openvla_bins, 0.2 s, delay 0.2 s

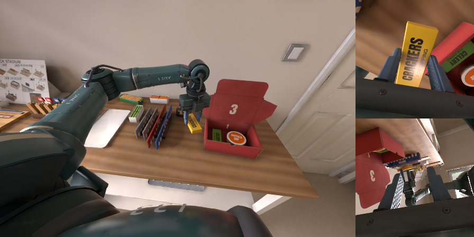R 466 127 271, -81 20 55, -35 60 -72, 40. L 63 7 518, -1 76 65, 96 -16 21, 44. Base. Head 27 40. Camera 476, 0 -77 -64

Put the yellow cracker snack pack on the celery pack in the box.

128 128 128 128 128 128 94 164 133 132 128 153 151 97 128 128 128 128 128
